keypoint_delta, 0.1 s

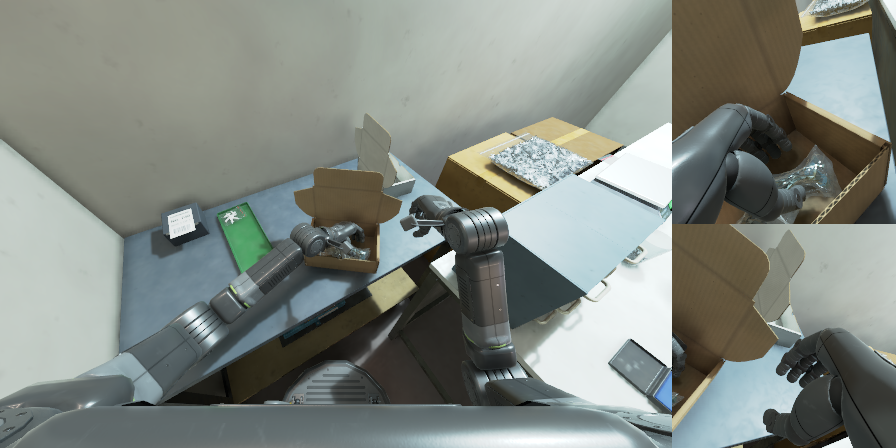R 210 455 382, -6 97 25, 6 -25 97, 38, tips 15 20 124, 21 73 125, 4 74 125, -13 74 122, -27 76 109. L 68 617 421, 41 91 0, -47 21 -86, 40, tips 15 -19 124, 21 -74 125, 4 -74 125, -13 -74 122, -27 -77 109. Base. Head 0 50. Camera 664, 0 77 64, 100 0 0

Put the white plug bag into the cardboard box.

R500500500500501496500499505t500500500i500500500m500500499r500500500l500500500 L500490500498500496503498504t500501500i500499500m500499500r500498500l500499500 B500500500
